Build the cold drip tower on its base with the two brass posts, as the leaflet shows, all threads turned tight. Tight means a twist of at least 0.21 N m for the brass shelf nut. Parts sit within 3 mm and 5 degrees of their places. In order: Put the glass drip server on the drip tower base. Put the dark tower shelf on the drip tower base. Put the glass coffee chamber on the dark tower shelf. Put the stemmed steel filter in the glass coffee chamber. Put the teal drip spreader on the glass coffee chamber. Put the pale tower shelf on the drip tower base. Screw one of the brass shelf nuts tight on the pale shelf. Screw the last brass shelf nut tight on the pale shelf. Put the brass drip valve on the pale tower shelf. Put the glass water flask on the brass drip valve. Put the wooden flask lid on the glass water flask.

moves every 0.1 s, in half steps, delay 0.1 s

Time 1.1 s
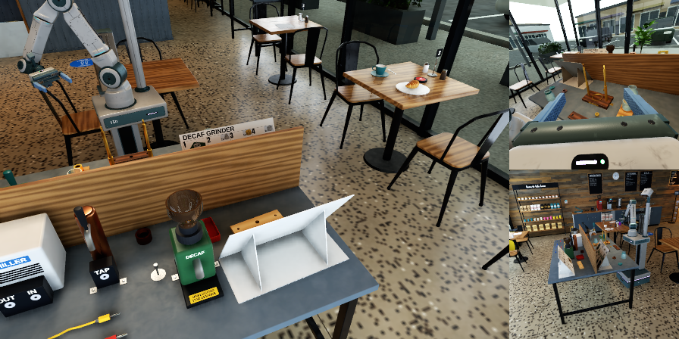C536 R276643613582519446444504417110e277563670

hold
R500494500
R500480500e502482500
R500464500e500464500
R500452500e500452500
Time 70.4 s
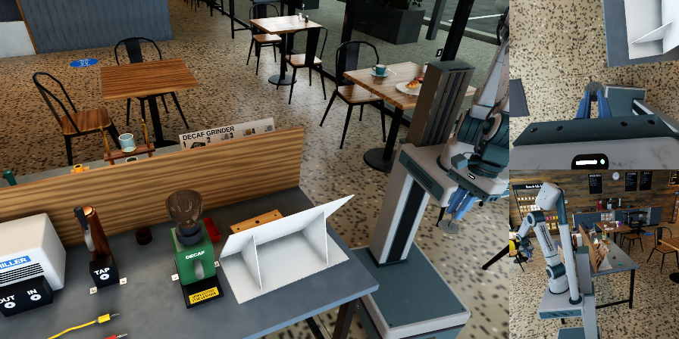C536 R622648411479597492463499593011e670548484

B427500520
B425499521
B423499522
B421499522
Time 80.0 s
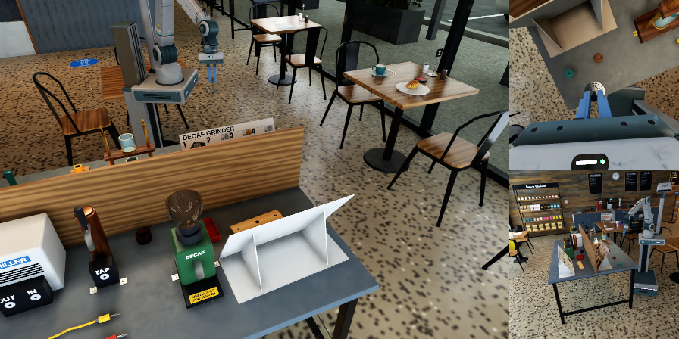C536 R441648629500598478400499496011e389548699

B469503418
B471503423
B472503428
B474503432
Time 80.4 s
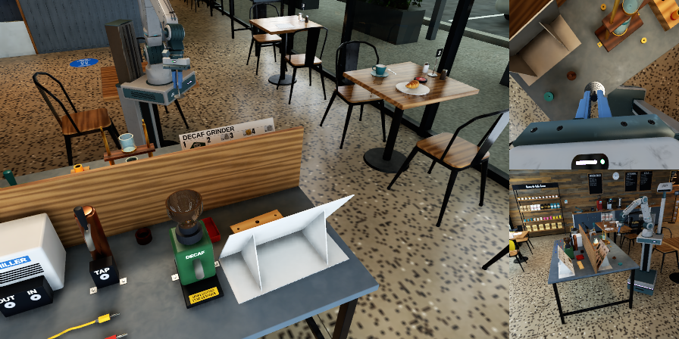C536 R404648615495598478402499520011e369548695

B476503438
B479502445
R502500502 B482502452
B485502460
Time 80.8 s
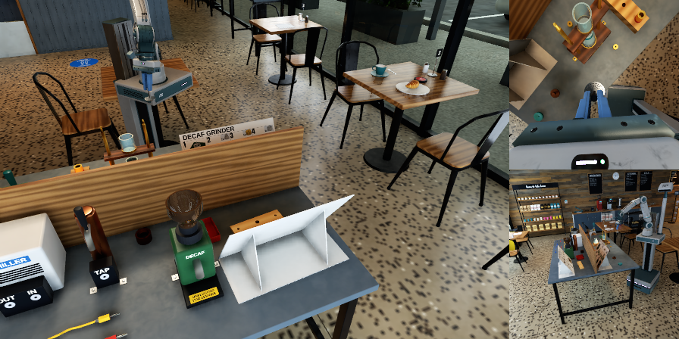C536 R372648610491598480407499538011e353548695

R502500500 B487502466
B490502474
R502500500 B494501482
R504500500 B497501491
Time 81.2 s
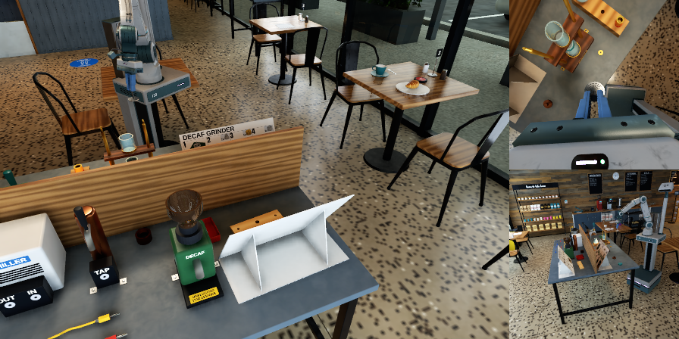C536 R355648610489598481412499547011e345548697

hold
hold
hold
R502508470 B500500500
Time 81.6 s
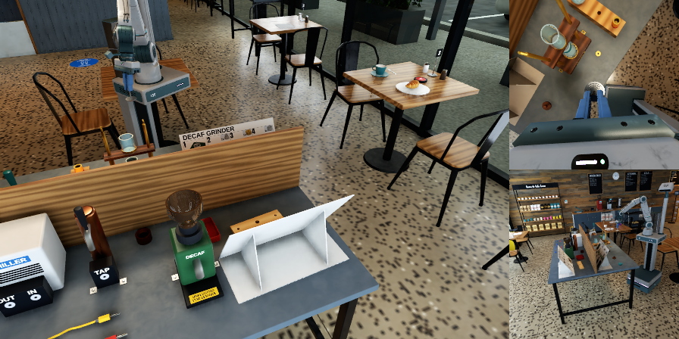C536 R353648610489597481412499548011e344548697

R504514440
R502522414
R498522406
R498522404
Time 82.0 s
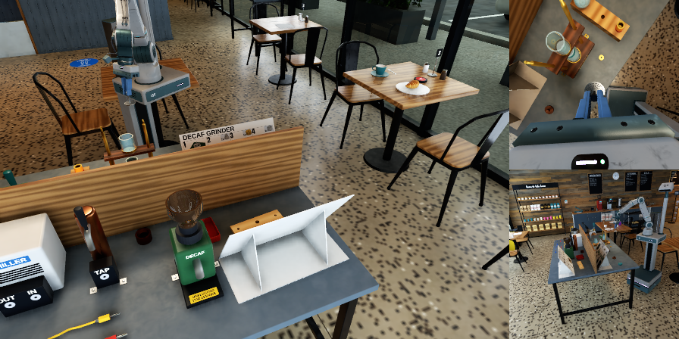C536 R354650600489598481412499548011e345552687

R500522404
R506524404
R512526406
R516528406
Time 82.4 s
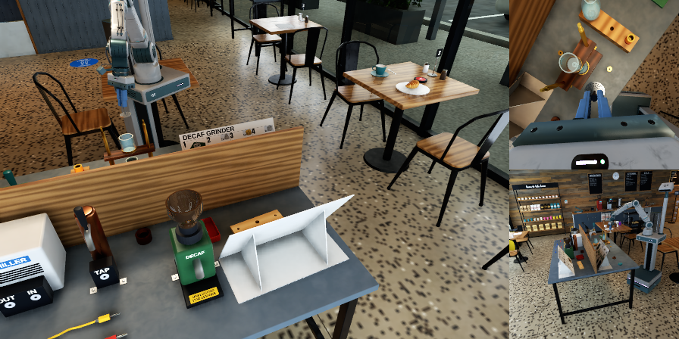C536 R354655581489598481412499548011e346562670

R516528408
R514528420
R512526436498502500500
R508516464
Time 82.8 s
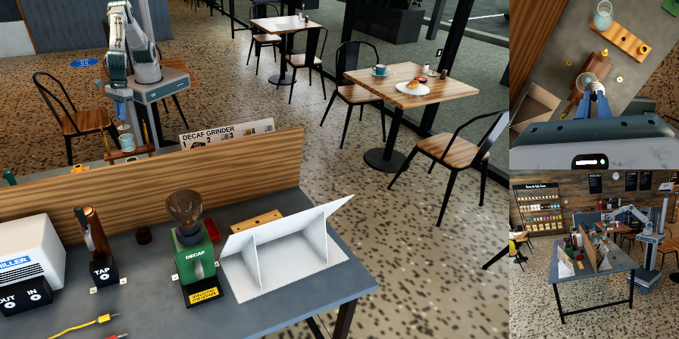C536 R357661562489598481412499548011e348576655

R504506486
hold
hold
hold
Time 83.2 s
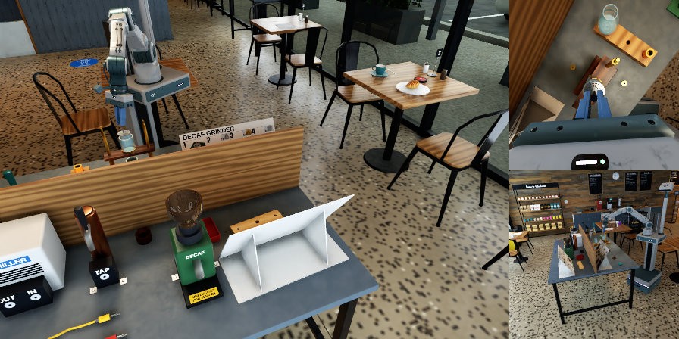C536 R359663557488597481413499549011e349581651

R504510502
R506520502
R506524500
R502518500
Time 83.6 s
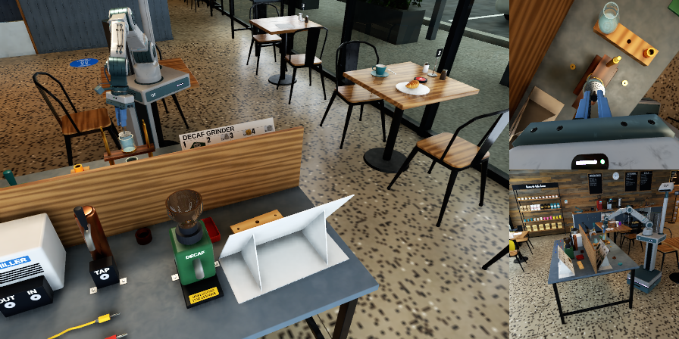C536 R359665558488597481413499549011e349582651

R500514500
R500512500
R500508500
hold
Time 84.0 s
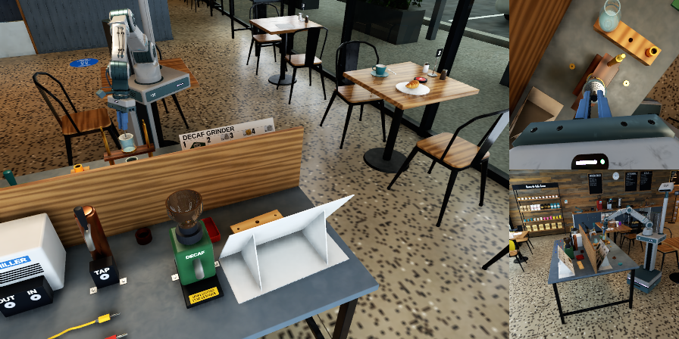C536 R360668557488597481413499549011e350583650

hold
hold
hold
R500518500
R500534500
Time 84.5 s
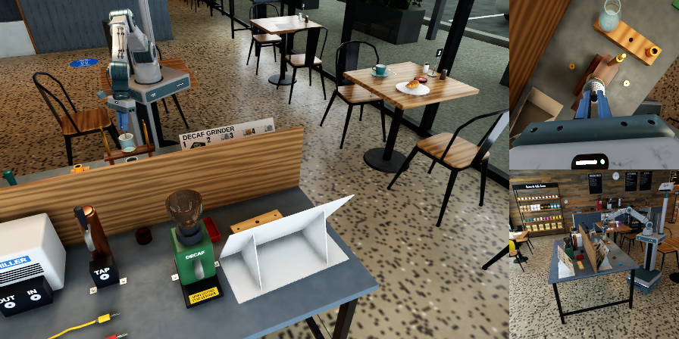C536 R360669557488597481413499549011e350583650

R500544500
R502542500
R500540502
R500534500
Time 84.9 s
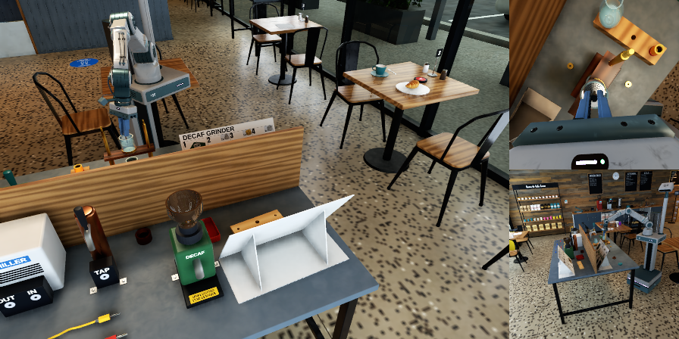C536 R360677557488597481413499549011e350586648

R500528500
R500522500
R500512500
hold
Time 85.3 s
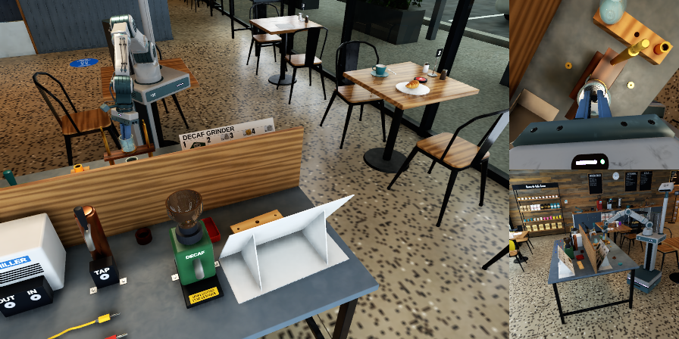C536 R360683557489597481413499549011e350588647

hold
R500502500500500500510
R500502500500500500506
hold
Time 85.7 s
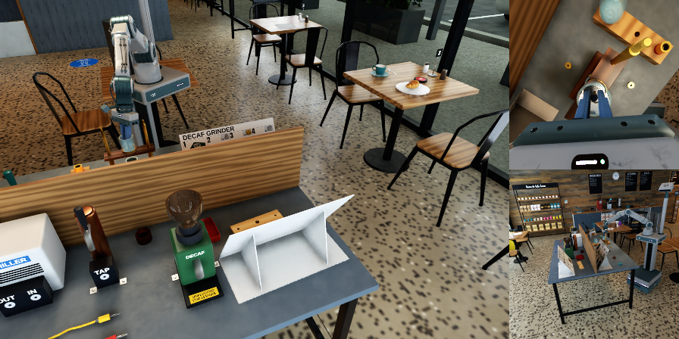C536 R360683557488597481413499549022e350588647

hold
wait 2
R500480500
R500460500
R500448500
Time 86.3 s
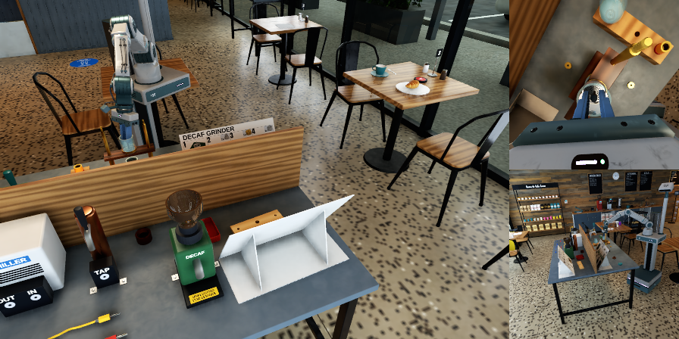C536 R360682557488597481413499549017e350588647

R502450500500498500500
R512446498498490502500
R524440496496482502500
R542448494494472504500
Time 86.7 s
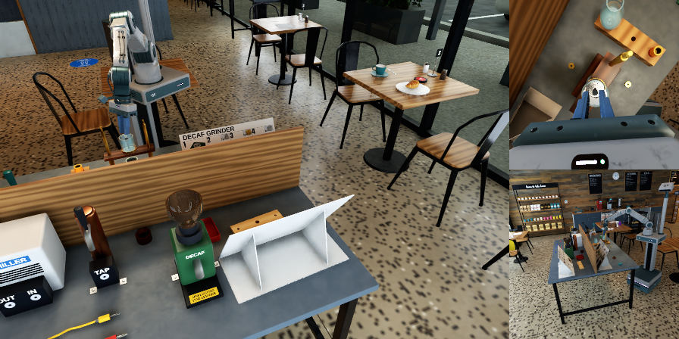C536 R360672557489597480411499546017e350584650

R556462490492464504500
R568480486490460504500
R572490486490460502540
R574500486490460502540
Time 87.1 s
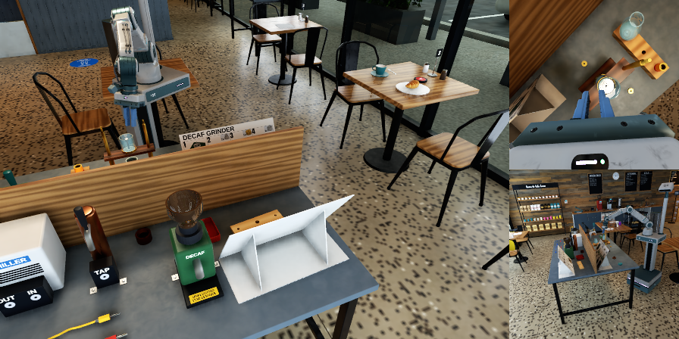C536 R371663555492596472403499525017e352581652

R578506488492462500540
R588514496490462500533
R598520508490462500500
R602528524492466498500
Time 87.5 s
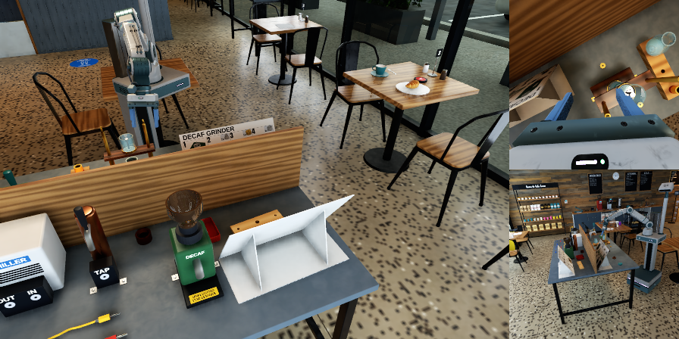C536 R387664553500594465400499497091e356583651

R604536536494472498500
R598542544494478498500
R596544552494482498500
R590544558496488498500
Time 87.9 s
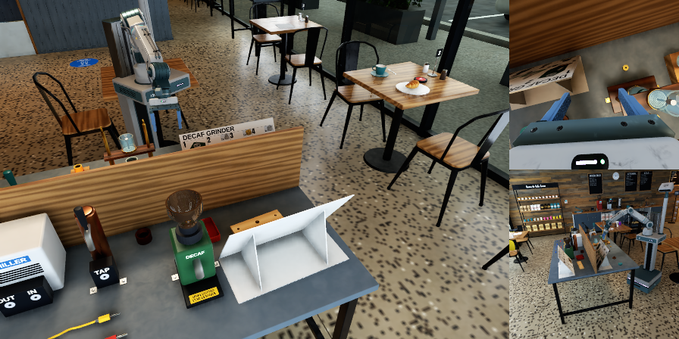C536 R408671560508592462403499476090e362583653

R586546560498492500500
R584548562498494500500
R582550566498492500500
R580550566498492498500
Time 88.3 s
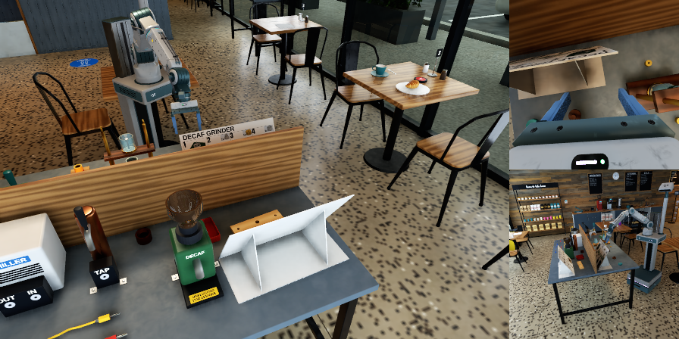C536 R426681572512591460405499469090e373584656

R580550566498492498500
R582550566496490498500
R582550566496488500500e570518534
R580550566496488500500
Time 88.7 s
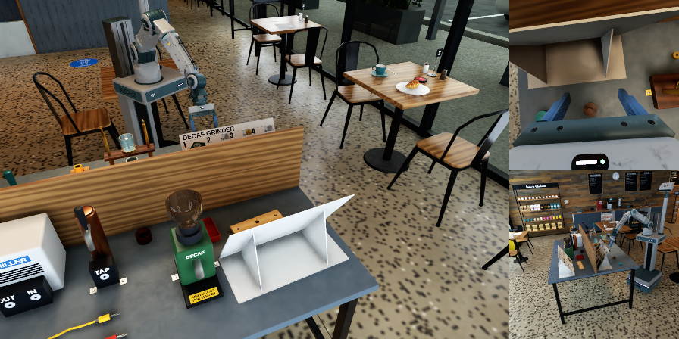C536 R442691586515590459407499463090e385586661

R580550566496486498500
R580550566494484496500
R580552568494482496500
R580552568494480496500
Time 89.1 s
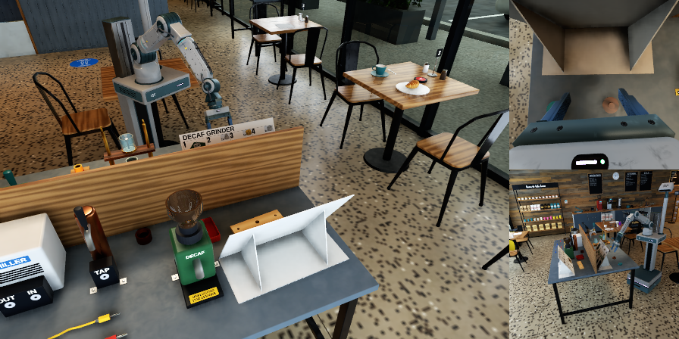C536 R459702599521589458411499454090e399591668

R578554568494480496500
R578554566492478496500
R578552566492478496500
R566548556494478496500
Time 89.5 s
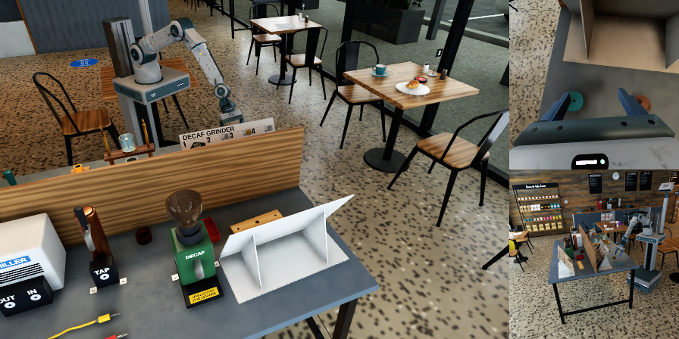C536 R475713613529586458419499442090e411599677

R550540544496480496500
R526524524498488498500
hold
hold
